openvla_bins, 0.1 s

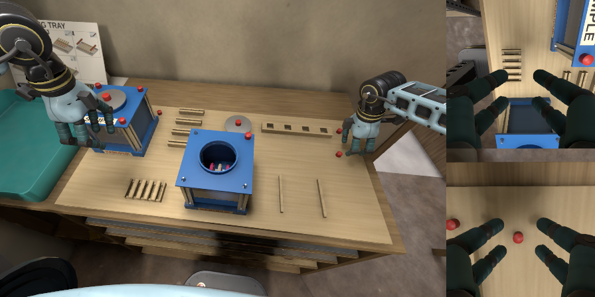R 415 -9 646, 19 60 78, -11 80 -59, 36, tips 18 -26 131, 19 26 131, -19 26 131, -19 -26 131. L -282 -29 456, 0 58 81, 13 -81 58, 27, tips 19 22 131, 19 -22 131, -19 -22 131, -19 22 131. Base. Head 7 54. Camera 1457, 0 -59 -81

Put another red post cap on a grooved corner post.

128 130 132 128 128 128 82 128 128 128 128 128 128 128 128 128 128 128 128 128 128 128 128 128 128 63 128 128 128 128 128 128 128 128 128 128 128 128 128 128 128 128 128
